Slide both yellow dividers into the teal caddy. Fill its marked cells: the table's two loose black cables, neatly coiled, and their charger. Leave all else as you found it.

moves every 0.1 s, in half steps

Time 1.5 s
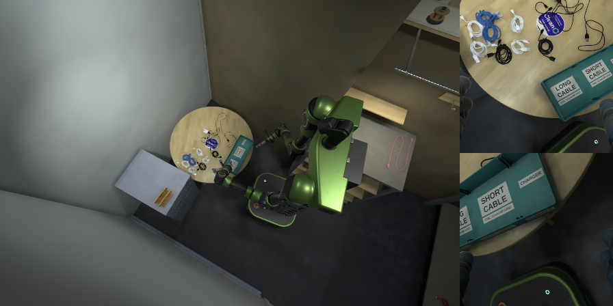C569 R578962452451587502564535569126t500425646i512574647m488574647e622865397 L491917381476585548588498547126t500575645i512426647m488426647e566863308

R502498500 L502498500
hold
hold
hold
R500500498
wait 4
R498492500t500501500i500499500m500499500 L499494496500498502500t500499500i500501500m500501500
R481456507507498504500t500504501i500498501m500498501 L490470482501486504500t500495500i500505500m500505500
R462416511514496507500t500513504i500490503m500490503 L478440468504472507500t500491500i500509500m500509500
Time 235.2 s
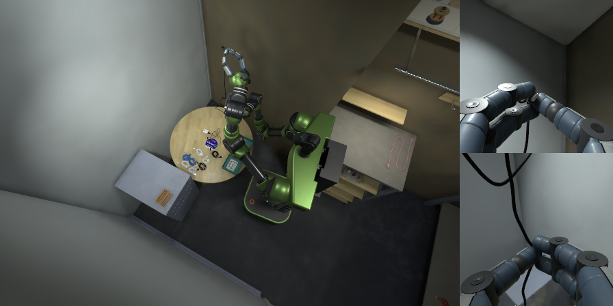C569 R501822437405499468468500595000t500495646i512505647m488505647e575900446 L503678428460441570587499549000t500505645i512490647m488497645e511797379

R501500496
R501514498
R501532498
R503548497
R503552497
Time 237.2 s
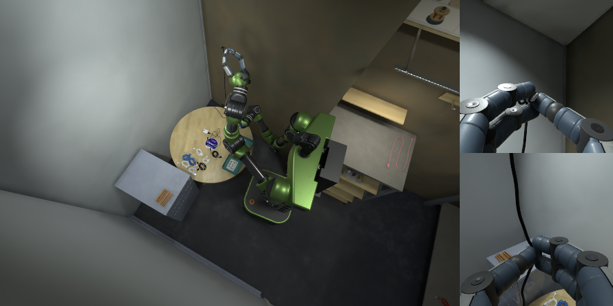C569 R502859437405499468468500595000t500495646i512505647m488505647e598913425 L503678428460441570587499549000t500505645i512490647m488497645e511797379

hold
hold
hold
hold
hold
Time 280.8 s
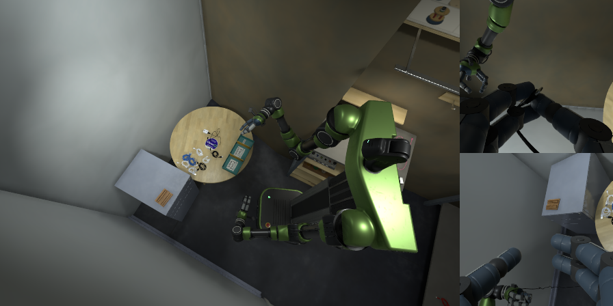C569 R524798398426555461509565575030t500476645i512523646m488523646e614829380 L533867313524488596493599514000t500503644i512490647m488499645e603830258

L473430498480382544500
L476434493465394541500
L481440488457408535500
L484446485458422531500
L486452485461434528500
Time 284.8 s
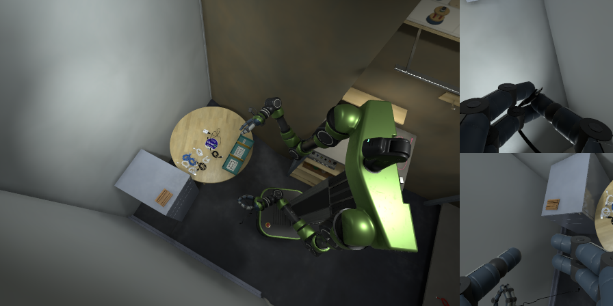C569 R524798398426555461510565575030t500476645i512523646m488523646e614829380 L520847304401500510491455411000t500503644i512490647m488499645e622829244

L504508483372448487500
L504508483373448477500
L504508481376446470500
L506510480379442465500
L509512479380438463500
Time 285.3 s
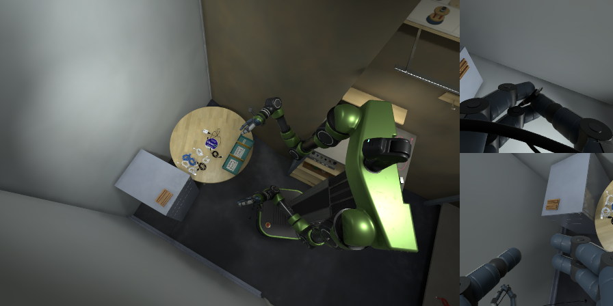C569 R524798398426555461510565575030t500476645i512523646m488523646e614829380 L521849299406506468499402482000t500503644i512490647m488499645e616830253

L512514481386434459500
L514518480390430454500t500492496i500511495m500505497
L516522482397424448500t500496498i500508497m500502499
L519528483406420440500t500495498m500503499
L519532485420416431500t500493497i500510496m500504498
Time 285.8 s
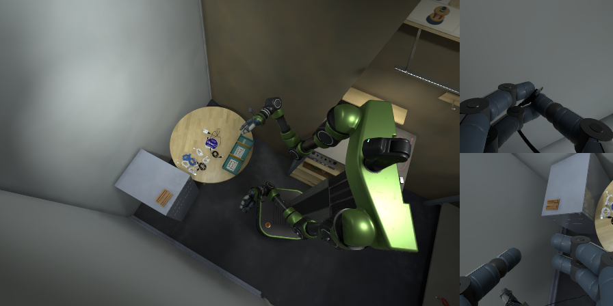C569 R524798398426555461510565575030t500476645i512523646m488523646e614829380 L523853295431493428464418543000t500504644i512490647m488499645e608830265

L520538487436414419500t500491496m500506497
L520542489456412408500t500490495i500512495m500507497
L522546491473412402500t500488494i500513494m500508496
L523548494492414397500t500487494i500514494m500509496
L524550496511414397500
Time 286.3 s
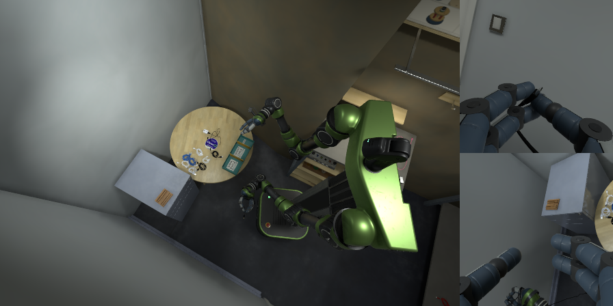C569 R524798398426555461510565575030t500476645i512523646m488523646e614829380 L529863292484487402403485518000t500503644i512490647m488499645e596825283

L525552500530416400500
L525552502545416405500
L526552506562416413500
L525550511574414421500
L524548515581412434500
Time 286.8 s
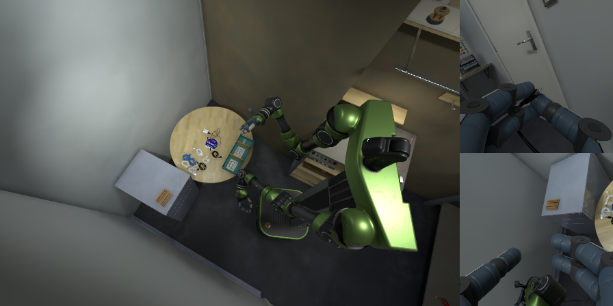C569 R524798398426555461510566575030t500476645i512523646m488523646e614829380 L535873292536506407417547471000t500503644i512490647m488499646e577814296

L523544519586406447500
L522536524585398459500
L519528528579390469500
L514514532568382474500
L508502533558376476500
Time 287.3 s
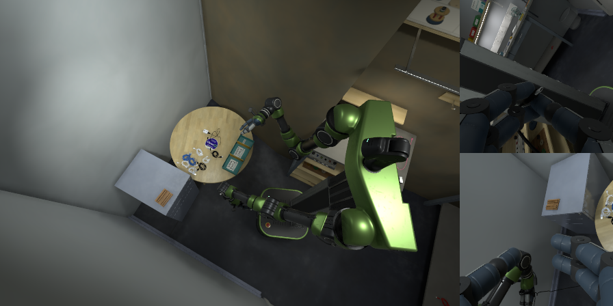C569 R524798398426555461509566575030t500476645i512523646m488523646e614829380 L541882299590524464465589471000t500503644i512490647m488499646e560809285

L500486533549372474500
L495476532545372473500
L488462529545372473500
L484454526546374477500
L480444521544374487500
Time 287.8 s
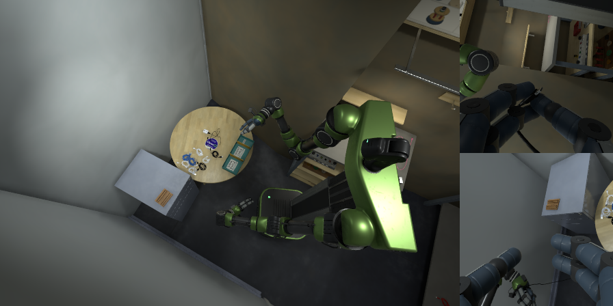C569 R524798398426555461509566575030t500476645i512523646m488523646e614829380 L539877309579500561504600495000t500503644i512490647m488499646e571820264

L477436516541374501500
L474432512531374517500
L473428508517376529500
L472428504495380540500
L473428498476384545500
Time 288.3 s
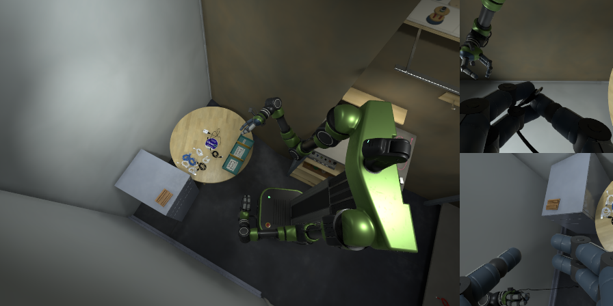C569 R524798398426555461509565575030t500476645i512523646m488523646e614829380 L531864313505489599485598511000t500503644i512490647m488499646e614830258

L477434491463396542500
L480442486457410535500
L484448485457424529500
L486454485463434527500
L488458484470444530500
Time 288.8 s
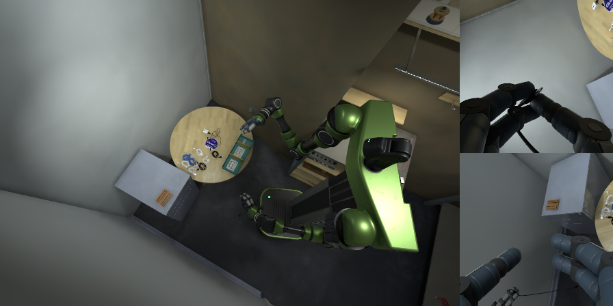C569 R524798398426555461509566575030t500476645i512523646m488523646e614829380 L525855312450511586468590470000t500503644i512490647m488499646e644824250

L490462486475450535500
L493468487476456539500
L496472491476460545500
L496478491471462550500
L496484491461462554500
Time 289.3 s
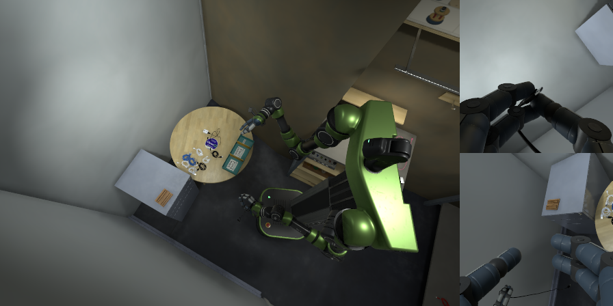C569 R524798398426555461509565575030t500476645i512523646m488523646e614829380 L522849308420508560461569439000t500503644i512490647m488499646e643822236

L496482491459466553500
L499484494470476540500
Lm500508496
Lt500492497i500511496m500505498
L502498500499498502500t500495498i500508497m500502499
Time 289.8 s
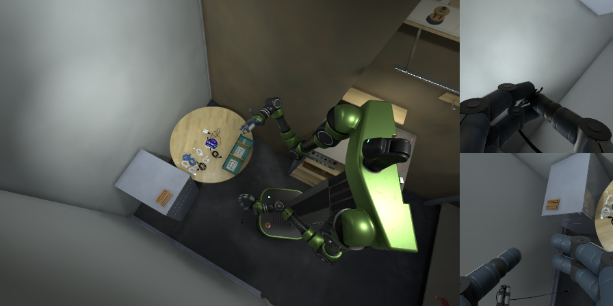C569 R524798398426555461510565575030t500476645i512523646m488523646e614829380 L521846307411497546458546422000t500503644i512490647m488499646e636824233

hold
Lm500503498
Lm500504498
hold
hold
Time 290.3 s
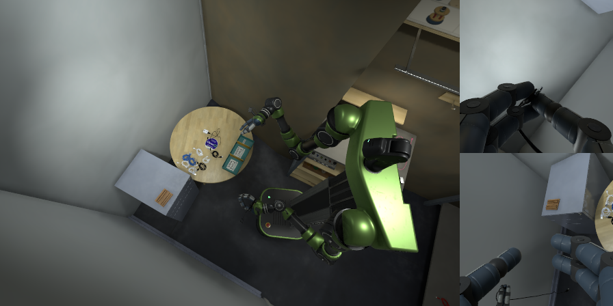C569 R524798398426555461509565575030t500476645i512523646m488523646e614829380 L521846307411496546458545421000t500503645i512489648m488498646e636824233

hold
L503498497
hold
hold
hold
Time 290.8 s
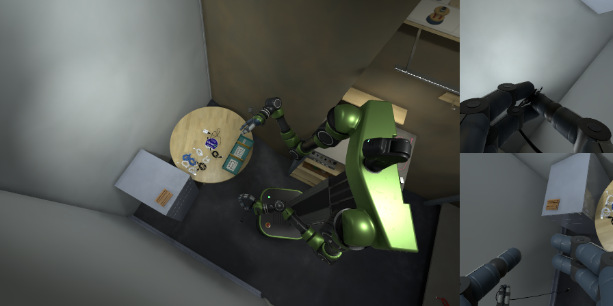C569 R524798398426555461509565575030t500476645i512523646m488523646e614829380 L521846307411496546458545421000t500503645i512489648m488498646e636824233

hold
hold
hold
hold
hold
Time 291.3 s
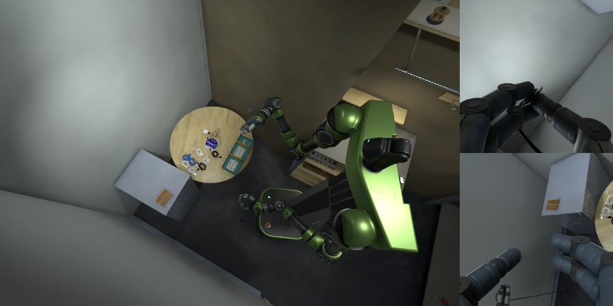C569 R524798398426555461509565575030t500476645i512523646m488523646e614829380 L521846307411496546458545421000t500503645i512489648m488498646e636824233

hold
hold
L501502494463482517500
L500502490428464535500
L499500488397450543500
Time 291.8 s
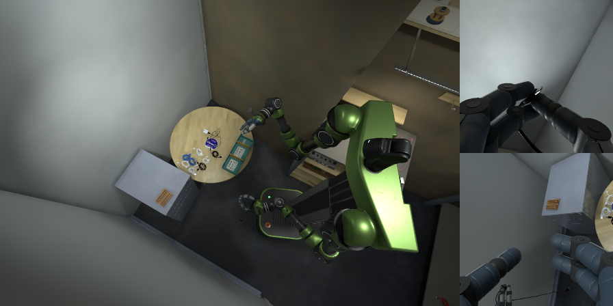C569 R524798398426555461509565575030t500476645i512523646m488523646e614829380 L521847306407496536464520409000t500503645i512489648m488498646e632825234

L499498488386446539500t500493497i500510496m500505498
L499498488379446527500t500491495i500511495m500506497
L499502488376446513500t500490495i500513495m500507497
L501504485375448501500t500489494i500514494m500508496
L502506483374448491500t500488494i500515494m500509496
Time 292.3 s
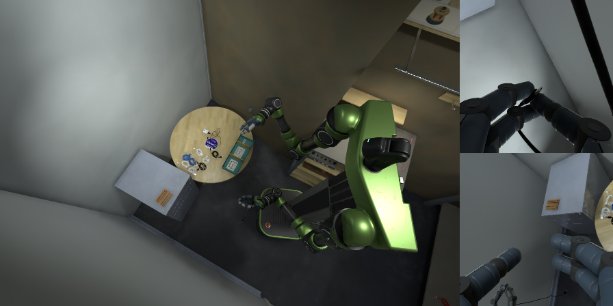C569 R524798398426555461510565575030t500476645i512523646m488523646e614829380 L520847303400500501499436423000t500503644i512489648m488499646e620829246

L504508483377448482500t500487493m500510495
L504508481379446473500
L506508480382442468500
L508510480383440466500
L510512481386434463500
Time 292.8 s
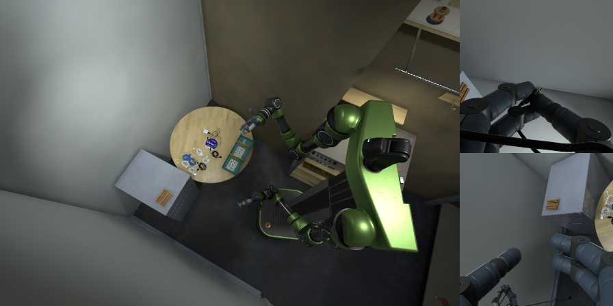C569 R524798398426555461510565575030t500476645i512523646m488523646e614829380 L521850298409502459497400501000t500502644i512489648m488499646e615830254

L514516480390430460500t500489494i500514494m500508496
L514518482397426455500t500493497i500511496m500504498
L517524484405422446500t500495498i500509497m500503499
L517528486417418437500t500494497i500510496
L520534487428414429500t500492496i500511495m500505497
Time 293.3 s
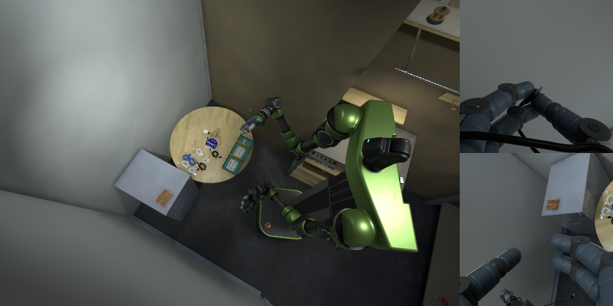C569 R524798398426555461510565575030t500476645i512523646m488523646e614829380 L524854294438487423454426549000t500503645i512489648m488498646e607829267

L520538489444414419500t500491496i500512495m500507497
L522542491460414411500t500489494i500513494m500508496
L523546493481414404500t500488494i500514494m500508496
L523548494499414400500t500487493i500515493m500509495
L522550497517416399500
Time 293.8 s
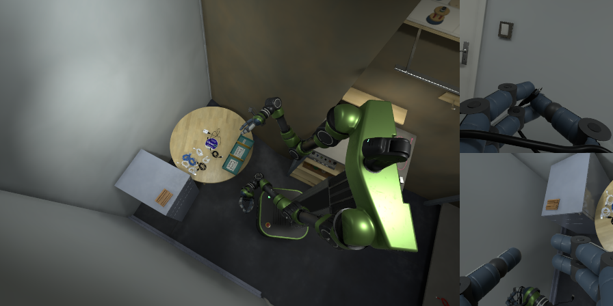C569 R524798398426555461510566575030t500476645i512523646m488523646e614829380 L530864292491488401401494510000t500503644i512490648m488499645e595824285

L522550499534418401500
L523550503548418408500
L524550505560418416500
L525548511571416426500
L524548513579414436500
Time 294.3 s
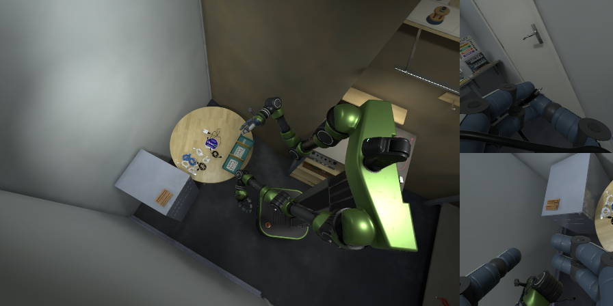C569 R524798398426555461510566575030t500476645i512523646m488523646e614829380 L536875293548511413427559467000t500503644i512490648m488500645e577814296

L523542519585408449500
L520538522583402460500
L517528527577394469500
L513518530568386474500
L508502533556378476500
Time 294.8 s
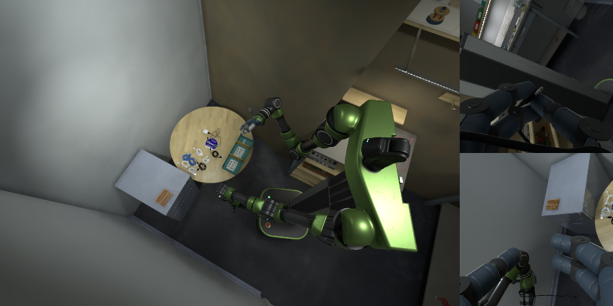C569 R524798398426555461509566575030t500476645i512523646m488523646e614829380 L541882300595523479472592474000t500502644i512490648m488499645e561809286

L504490534549376474500
L497476531545374473500
L492466529543376471500
L485454524543376475500
L480446521545378483500
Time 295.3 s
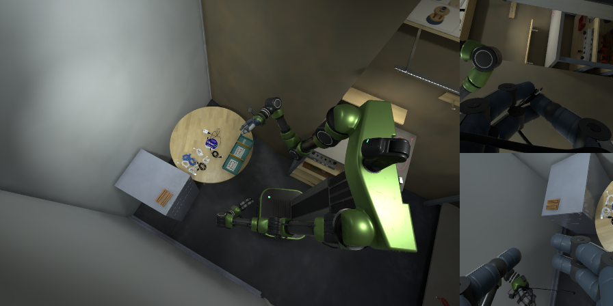C569 R524798398426555461509566575030t500476645i512523646m488523646e614829380 L539876309576498565505600497000t500502644i512490648m488499645e569819265

L477440518542376496500
L475434514537376510500
L476430510522376524500
L474428504506378535500
L473430500483382543500
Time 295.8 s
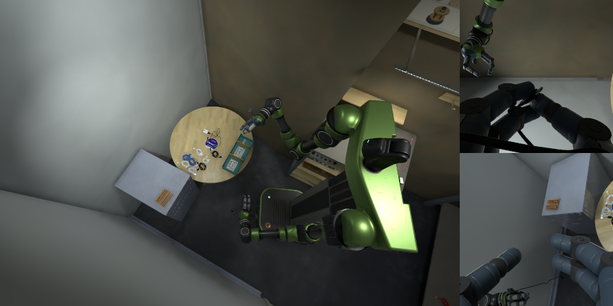C569 R524798398426555461509565575030t500476645i512523646m488523646e614829380 L531863313503488599483598513000t500502644i512490648m488499645e611830258

L474432494465388543500
L477438489457402537500
L482444486456418533500
L486452485463432527500
L488456484468442528500
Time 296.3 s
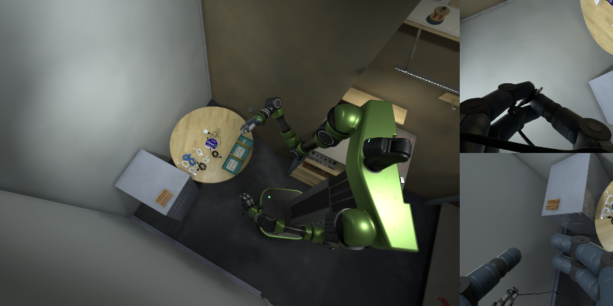C569 R524798398426555461509566575030t500476645i512523646m488523646e614829380 L525853311444510583466588467000t500502644i512490648m488499645e644825251

L490462486474450531500
L493466487479456534500
L496472491480460538500
L496478491477464542500
L496482491468464549500
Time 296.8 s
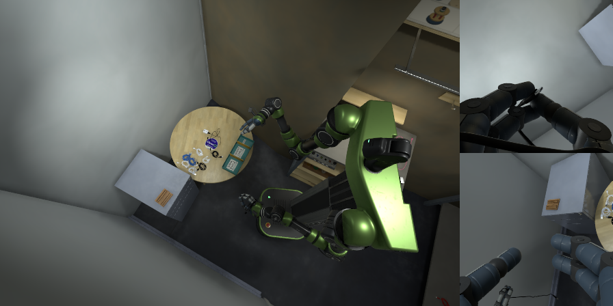C569 R524798398426555461509565575030t500476645i512523646m488523646e614829380 L522848309421505561460571441000t500502644i512490648m488499645e645822237

L495484489460462555500t500489494i500514494m500508496
L496484493461466550500t500487493i500515493
L499486494473478535500m500509495
hold
Lt500491496i500512495m500506497
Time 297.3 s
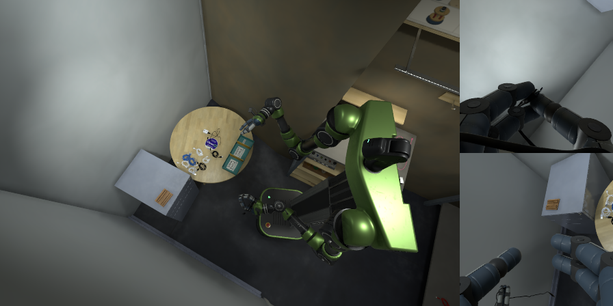C569 R524798398426555461510565575030t500476645i512523646m488523646e614829380 L521846307411494546457545422000t500502644i512490648m488500645e636824233

Lt500495498i500509497m500503499
hold
hold
hold
hold
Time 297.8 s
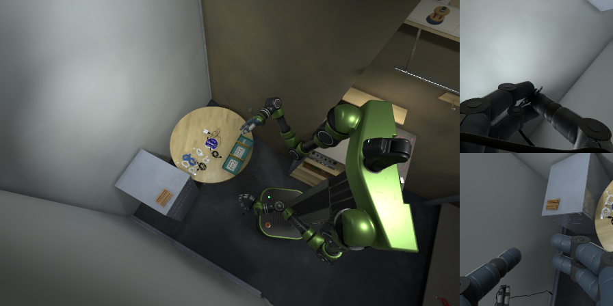C569 R524798398426555461509565575030t500476645i512523646m488523646e614829380 L521846307411494546457545422000t500503645i512489648m488499646e636824233

hold
hold
hold
hold
hold
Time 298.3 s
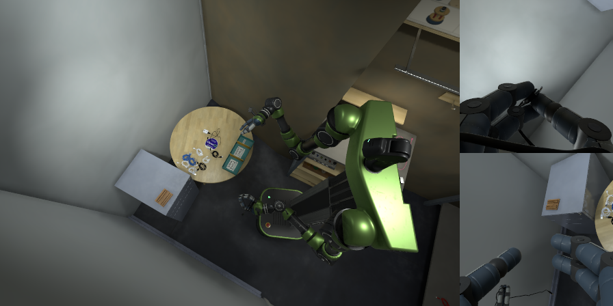C569 R524798398426555461509565575030t500476645i512523646m488523646e614829380 L521846307411494546457545422000t500503645i512489648m488499646e636824233

hold
hold
hold
hold
hold
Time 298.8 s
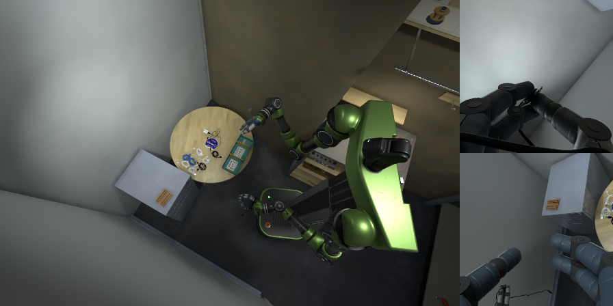C569 R524798398426555461509565575030t500476645i512523646m488523646e614829380 L521846307411494546457545422000t500503645i512489648m488499646e636824233

hold
hold
L499500494463480519500
L498500490429460537500
L497498488396446545500
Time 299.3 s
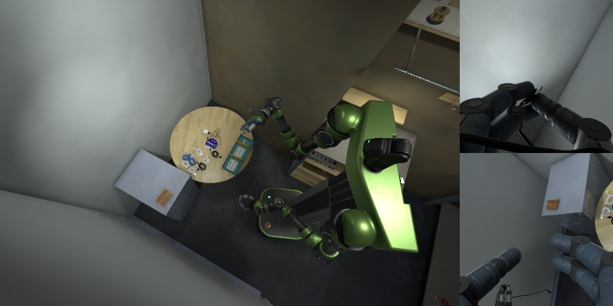C569 R524798398426555461509565575030t500476645i512523646m488523646e614829380 L521846306407493536463520409000t500503645i512489648m488499646e632825235

L500498490384442540500t500493497i500510496m500505498
L499498488379442527500t500491496i500512495m500506497
L501502487376442515500t500490495i500513495m500507497
L503504485375442501500t500489494i500514494m500508496
L502506483374442491500t500487493i500515493m500509495
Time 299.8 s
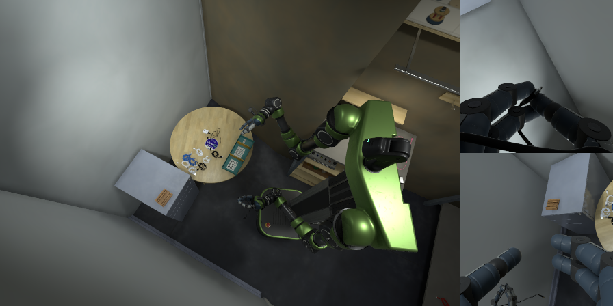C569 R524798398426555461510565575030t500476645i512523646m488523646e614829380 L520847303400497501502436424000t500503644i512489648m488499646e620829247

L504506481376442480500i500516493m500509495
L504508481377442474500
L506508480380438469500
L508510480383436466500
L510512481388430463500
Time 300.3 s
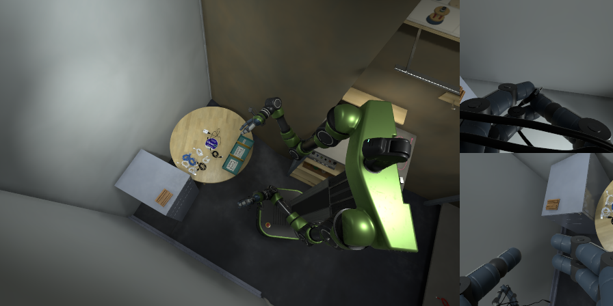C569 R524798398426555461510565575030t500476645i512523646m488523646e614829380 L521849298409498458500400503000t500502644i512490648m488500645e615830255

L512514481392426460500t500491496i500512495m500506497
L514520482399422454500t500495498i500509496m500503499
L516524482405418446500
L519530485417414437500t500494497i500510496m500504498
L520534487430412428500t500492496i500511495m500505497
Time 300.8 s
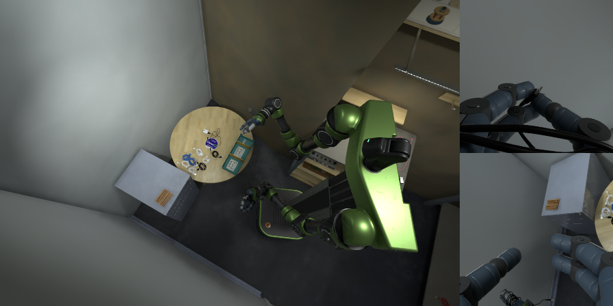C569 R524798398426555461510565575030t500476645i512523646m488523646e614829380 L524853294439483423455427551000t500503645i512489648m488499646e607829268

L520540489447410416500t500491495i500512495m500506497
L520544491464410408500t500489494i500513494m500507496
L523546493485410401500t500488494i500515494m500508496
L523548494503412401500t500487493i500516493m500509495
L524550498522414400500
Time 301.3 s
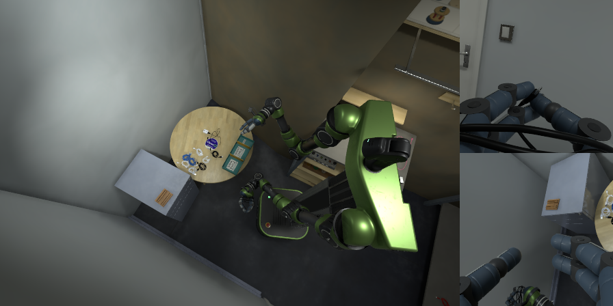C569 R524798398426555461510566575030t500476645i512523646m488523646e614829380 L530864292492486401400495509000t500502644i512489648m488499645e594824285

L525552500539416403500
L523552503555418409500
L524552505565416417500
L525550511575414427500
L524548515582412437500
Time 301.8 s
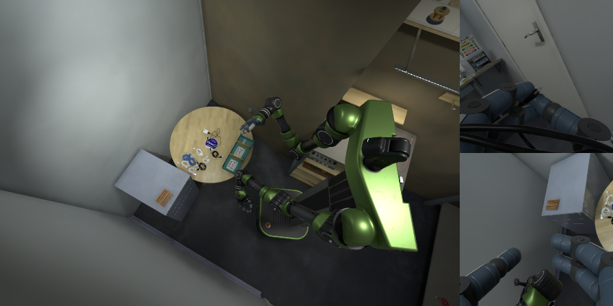C569 R524798398426555461509566575030t500476645i512523646m488523646e614829380 L536876293550512414428561466000t500502644i512489648m488500645e576813296

L523542519585406451500
L520536524583400462500
L517526527577390469500
L514514532568384474500
L506500534558376474500
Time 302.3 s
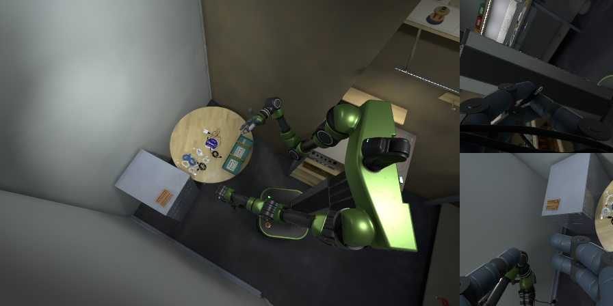C569 R524798398426555461509566575030t500476645i512523646m488523646e614829380 L541882300594523474470591472000t500502644i512489648m488500645e560809285

L500486535549374474500
L493472530545372471500
L490462527545374471500
L485452524545374475500
L480444521547376483500
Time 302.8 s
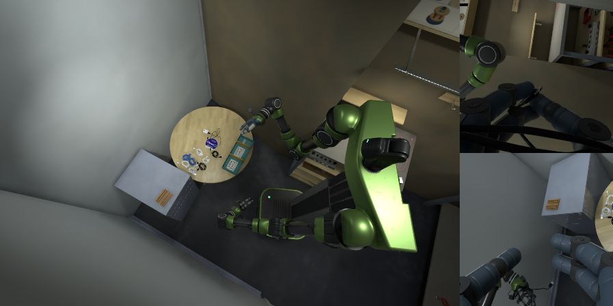C569 R524798398426555461509566575030t500476645i512523646m488523646e614829380 L539876309579499562505600496000t500502644i512489648m488500645e570819264

L477436516545376498500
L474432512538376512500
L473428506521376528500
L472428503503378538500
L472428496478380544500
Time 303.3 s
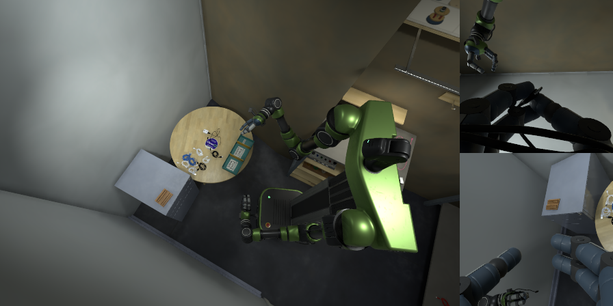C569 R524798398426555461509566575030t500476645i512523646m488523646e614829380 L530862313498485599480597514000t500502644i512489648m488500645e613830258

L475432491461386542500
L481438488455402537500
L484446485460422530500
L488454484467438526500
L489460486473448525500
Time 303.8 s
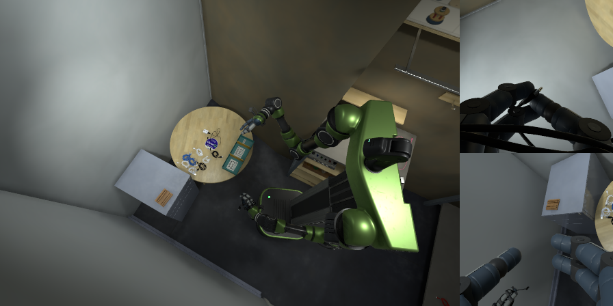C569 R524798398426555461509566575030t500476645i512523646m488523646e614829380 L525852311442506581464587468000t500502644i512489648m488500645e645824250

L491466488478454528500
L493470489481458531500
L496476491482462535500
L498480490481466540500
L496484491473466543500
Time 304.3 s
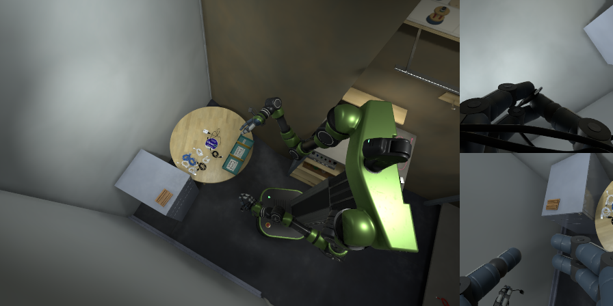C569 R524798398426555461509565575030t500476645i512523646m488523646e614829380 L522848309421502561458571444000t500502644i512489648m488500645e645822237

L495486489462462550500t500489495i500514494m500507497
L496484491459462551500t500488494i500515494m500509496
L499484494470472540500i500516493
Lt500487493
Lt500488494
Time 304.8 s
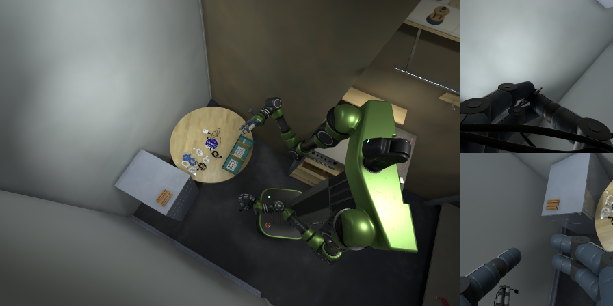C569 R524798398426555461510565575030t500476645i512523646m488523646e614829380 L521845307412490546455546423000t500502644i512489648m488500646e636824233

L503498497499498502500t500492496i500512495m500505497
Lt500495498i500509496m500503499
hold
hold
hold
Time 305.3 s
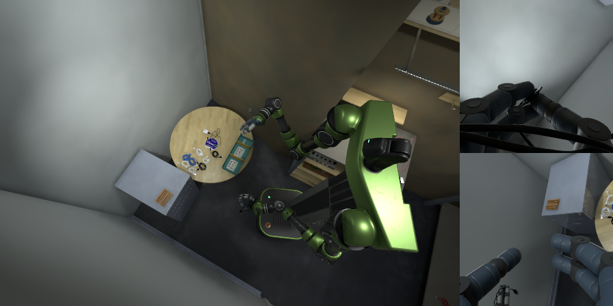C569 R524798398426555461509565575030t500476645i512523646m488523646e614829380 L521845307411490545455545423000t500503645i512489648m488499646e635824233

hold
hold
L502498500
L495498495498498500500
L471496480492492508500
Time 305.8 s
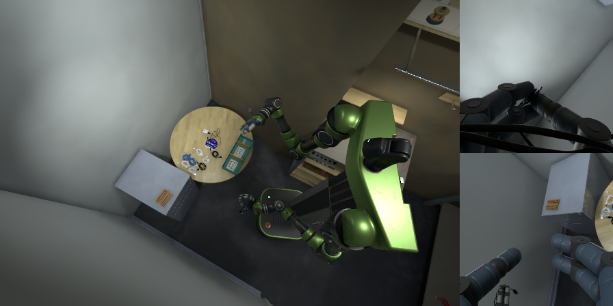C569 R524798398426555461509565575030t500476645i512523646m488523646e614829380 L521845307411490545456545422000t500503645i512489648m488499646e635824233

L444494464486484518500
L425494452481478525500
L418494448480476527500
L415492446480474527500t500493497i500511496m500505498
L422492449481476525500t500491496i500512495m500506497
